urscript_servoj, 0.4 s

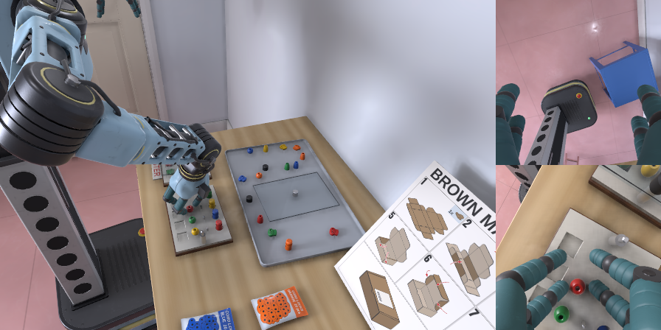R joints 64 100 -108 126 89 -51 -2, 231 -327 37, -12 32 -94, 93 36 0, 22, tips 19 -19 131, 19 19 131, -19 19 131, -19 -18 131. L joints 109 117 -97 125 -92 103 -14, 276 478 247, 0 0 -100, 92 -38 0, 112, tips 19 66 131, 19 -66 131, -19 -66 131, -19 66 131. Torso joints 729. Base. Camera 99 -921 660, 34 68 -65, 90 -45 1
servoj([1.1214, 1.7379, -1.8929, 2.2042, 1.5543, -0.8875, -0.0325]) # right
rq_move(206) # right
set_thumb([0.019, -0.019, 0.131]) # right
set_index([0.019, 0.019, 0.131]) # right
set_middle([-0.019, 0.019, 0.131]) # right
set_ring([-0.019, -0.018, 0.131]) # right
servoj([1.8974, 2.0391, -1.6972, 2.1825, -1.5988, 1.7917, -0.2405]) # left
rq_move(0) # left
set_thumb([0.019, 0.066, 0.131]) # left
set_index([0.019, -0.066, 0.131]) # left
set_middle([-0.019, -0.066, 0.131]) # left
set_ring([-0.019, 0.066, 0.131]) # left
set_torso([0.729])
set_base([0.000, 0.000, 0.0000])

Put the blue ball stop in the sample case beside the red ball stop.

servoj([1.1416, 1.7804, -1.8508, 2.2487, 1.5755, -0.9464, -0.0266]) # right
set_index([0.019, 0.020, 0.131]) # right
set_middle([-0.019, 0.018, 0.131]) # right
set_base([0.000, 0.000, 0.0001])
